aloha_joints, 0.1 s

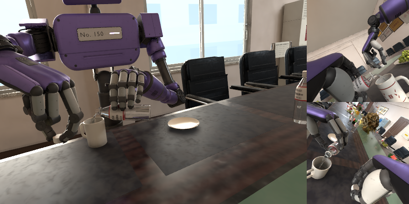R joints 77 47 -65 95 88 -66 -17, 812 -266 136, 0 0 -100, 50 87 0, 21, tips 26 56 217, 41 101 219, 11 105 219, -18 75 98, -39 73 89. L joints 22 14 -51 127 -28 -55 47, 694 -62 131, 67 -33 -67, -64 21 -74, 53, tips 28 -41 218, 36 -120 219, 7 -120 219, -22 -119 213, -48 -119 191. Torso joints 381. Camera 1380 -196 334, -89 36 -26, 40 91 -9
[0.387, 0.249, -0.898, 2.210, -0.484, -0.959, 0.818, 0.31, 0.028, -0.041, 0.218, 0.036, -0.120, 0.219, 0.007, -0.120, 0.219, -0.022, -0.119, 0.213, -0.048, -0.119, 0.191, 1.335, 0.823, -1.139, 1.661, 1.540, -1.149, -0.299, 0.12, 0.026, 0.056, 0.217, 0.041, 0.101, 0.219, 0.011, 0.105, 0.219, -0.018, 0.075, 0.098, -0.039, 0.073, 0.089, 0.381]

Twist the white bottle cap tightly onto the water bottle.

[0.350, 0.248, -0.864, 2.205, -0.471, -0.913, 0.876, 0.22, 0.029, -0.071, 0.210, 0.036, -0.105, 0.216, 0.007, -0.112, 0.217, -0.022, -0.116, 0.212, -0.048, -0.119, 0.191, 1.335, 0.824, -1.139, 1.662, 1.540, -1.149, -0.299, 0.03, 0.028, 0.084, 0.208, 0.038, 0.088, 0.214, 0.011, 0.090, 0.212, -0.018, 0.075, 0.098, -0.038, 0.072, 0.090, 0.381]
